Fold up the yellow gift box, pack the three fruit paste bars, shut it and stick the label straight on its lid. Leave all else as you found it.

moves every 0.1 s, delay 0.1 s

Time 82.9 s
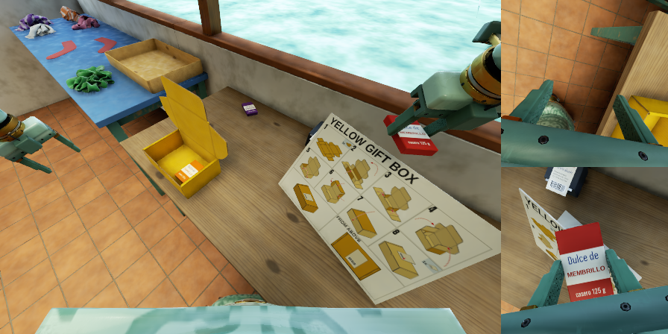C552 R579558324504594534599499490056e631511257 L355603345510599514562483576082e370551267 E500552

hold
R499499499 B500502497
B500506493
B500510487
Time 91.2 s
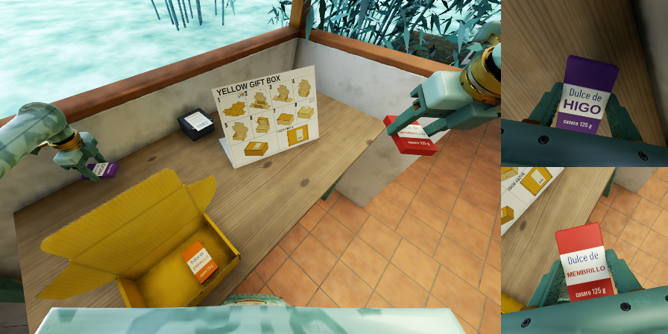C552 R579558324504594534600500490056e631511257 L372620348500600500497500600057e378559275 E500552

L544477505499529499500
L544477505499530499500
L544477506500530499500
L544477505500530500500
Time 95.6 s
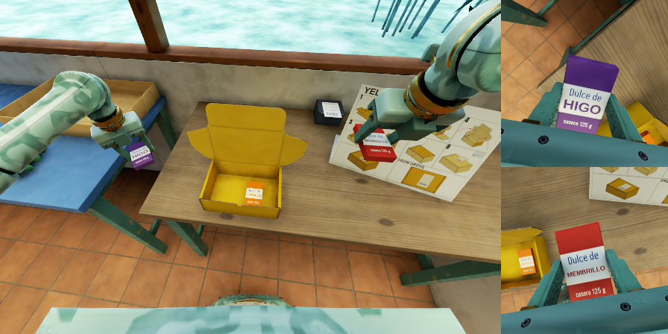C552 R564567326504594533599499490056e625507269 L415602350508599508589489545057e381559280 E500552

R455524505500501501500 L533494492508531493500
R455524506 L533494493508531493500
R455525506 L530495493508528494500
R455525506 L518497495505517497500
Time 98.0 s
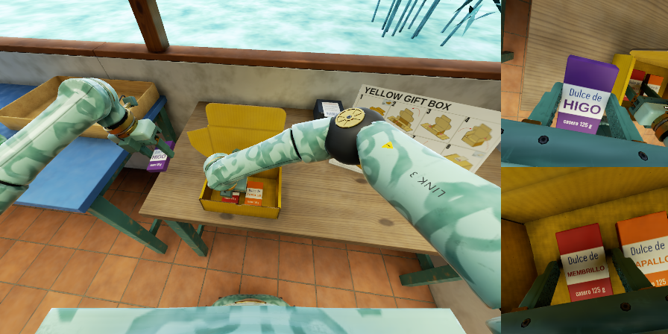C552 R484637338504594534599500488070e542546309 L432599346526596515596476488057e382564278 E500552

hold
hold
R501480500
R500461500 L502499496
R500454499 L509499477498500502500
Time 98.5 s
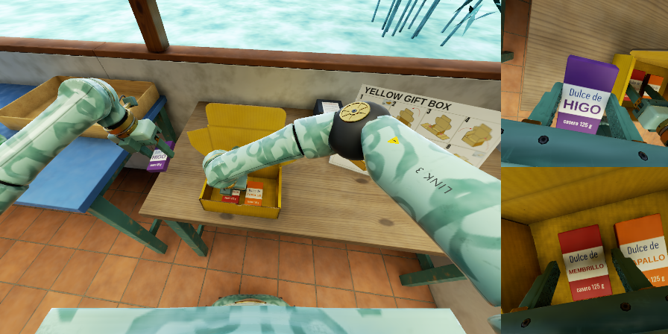C552 R484632338504594534599501488070e543544309 L433599346526596515596476488057e382564278 E500552

R503455499 L517500457497500504500
R515460498500500501500 L525501451497501505500
R528469496499500502500 L532504457497501506500e504503503
R539480495497500504500 L541507474496501507500
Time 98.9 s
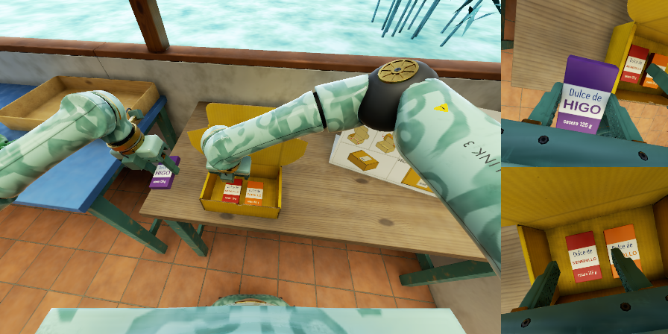C552 R488614338503594534599502488070e550531312 L441600330520597511598481488057e379563275 E500552

R546488494497500505500 L549511491496501506500
R549492494497500505500 L552512505496500506500
R550492493496500505500 L551513512497500505500
R549491493497500505500 L549512515498501505500e551508532
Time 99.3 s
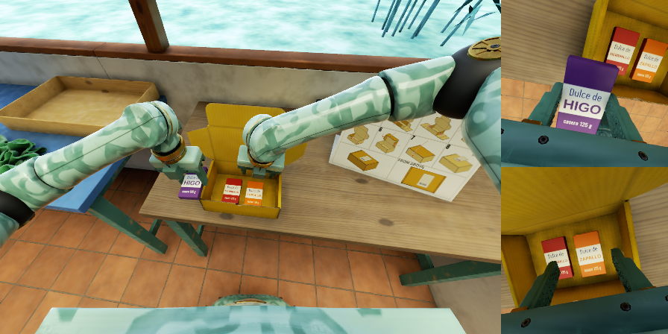C552 R508608335495595530599509488070e572525311 L462605327511599506599490488057e392566287 E500552

R549491493497500505500 L550512516498501505500e555507528
R549492493497499505500 L551513517498500505500e557504524
R550492493497499504500 L549515517498500504500e556504518
R549492493497500504500 L538523513499501503500
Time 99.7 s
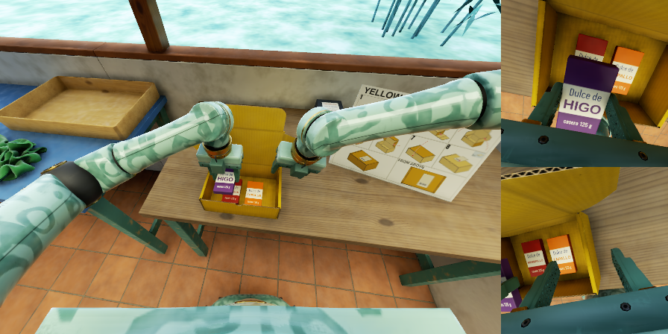C552 R529604332487596526598516489070e597524302 L484611334503600502599497488057e415569300 E500552

R548491493497500505500 L526533508499501502500
R548491493497500505500 L513538504
R544491494497500504500 L504538501
R528495496 L499532500
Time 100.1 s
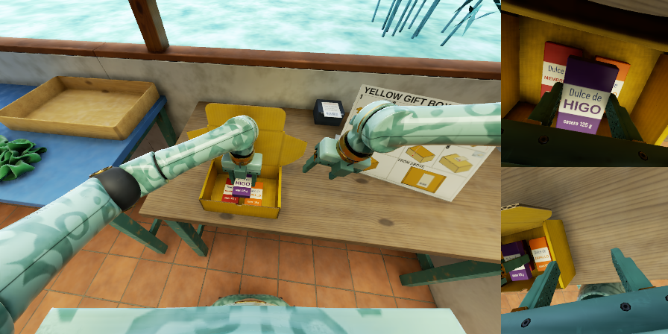C552 R550601329480595522596523488070e618525285 L493626338499600499599500487057e431574301 E500552

R509498499499500500500 L498523500501500499513
R500500500 L498513501
hold
R500500499500500500500
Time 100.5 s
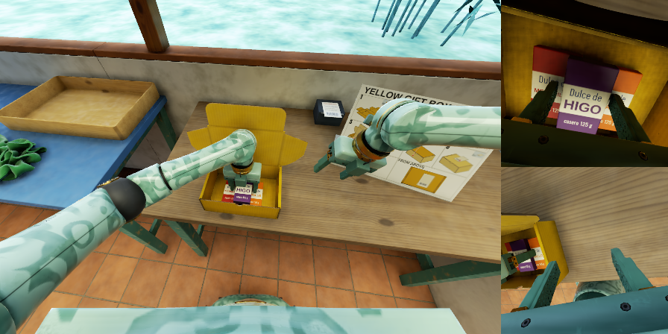C552 R555600328479596520596524488070e624526278 L493634338500600500599500487070e433579297 E500552

L500499499
hold
hold
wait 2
R496497516501500505500 L500480500
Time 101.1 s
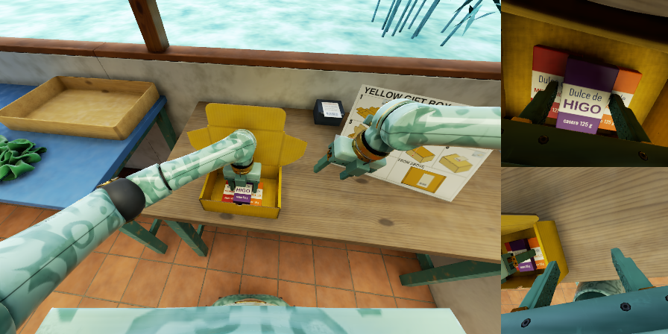C552 R555600328479596520596524488070e624526278 L493634338500600500599500487070e433579297 E500552

R492496532501500511467 L499460500
R491495539501500513500 L495453500
R490495539502500512460 L489456500500499499497
R488496536502500508468 L474466501500499496500e470488501
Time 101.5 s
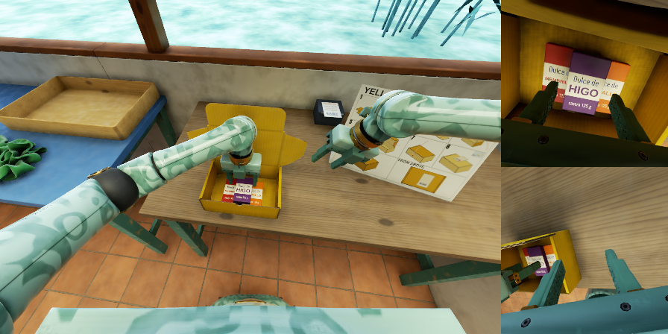C552 R552599339467592521593536488040e622528281 L492621338501600501599500487070e430573301 E500552

R488498531501500504470 L459477502501500493489e457497491
R492498518501500502500 L451484503501500492500e451500484
R497498506 L450487503501499492489e453499481
R501499500 L450487503502499493500e455499477
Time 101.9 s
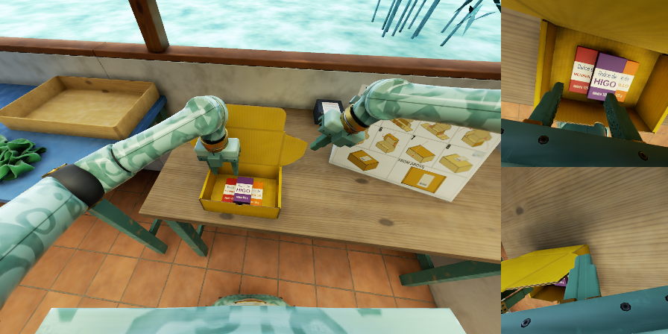C552 R548598352460589522589543489000e617530287 L478610339509600503599491488056e413570298 E500552

L451487503502499493488e459498476
L450487504501499492500e462496475
L450488504501500492488
L451487505502500492500
